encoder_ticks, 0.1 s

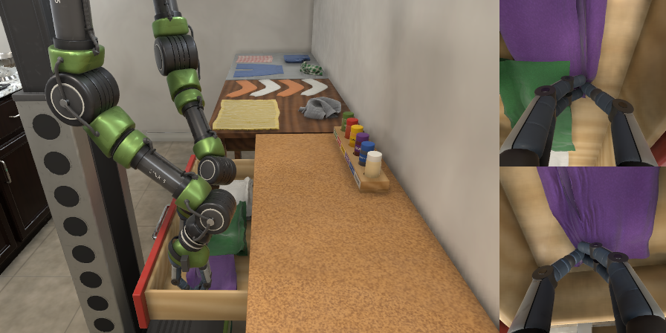R joints 11 -14 67 -7 -92 -9, 212 -262 725, 2 0 -100, 100 0 2, 0, tips 0 -6 146, 12 1 147, -12 6 148. L joints -60 11 40 34 -76 44, 191 -83 726, 2 0 -100, -100 0 -2, 0, tips 0 7 146, 12 -4 147, -12 -6 147. Torso joints 815. Base. Camera 382 -890 1369, -5 89 -45, 100 4 -2
2178,1893,2813,1966,1003,1945,0,0,-6,146,12,1,147,-12,6,148,1369,2175,2498,2435,1187,2543,0,0,7,146,12,-4,147,-12,-6,147,815,0,0,2048

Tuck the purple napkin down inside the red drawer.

2179,1891,2816,1966,1001,1944,0,0,1,143,12,-3,145,-12,-1,145,1370,2173,2502,2435,1185,2544,0,0,-1,143,12,2,145,-12,1,144,815,0,0,2048
